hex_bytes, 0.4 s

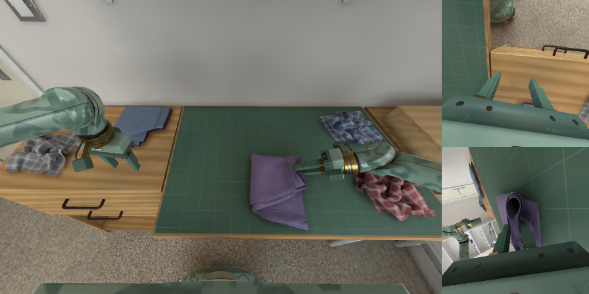R 261 480 283, -86 50 13, 49 87 -6, 22. L -283 413 259, 1 100 0, -99 1 14, 60. Base. Head 0 52. Camera 1324, 0 78 62, 100 0 0

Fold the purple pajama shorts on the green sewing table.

80086570479B8047F7CC1800800800800800800741800800800800800
